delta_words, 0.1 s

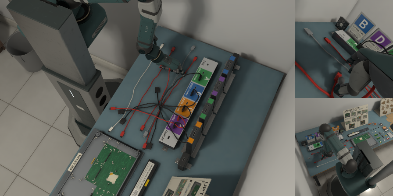R 22 1425 854, 7 100 5, 93 -5 -38, 36, tips 17 23 106, 10 104 124, 6 44 72. Base. Camera 1431, -7 89 45, 100 7 0

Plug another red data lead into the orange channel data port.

R down 7 away 20 tipaway 1 ccw 2 tipleft 3 close 15t500501500i505486504m500500498 B500500500
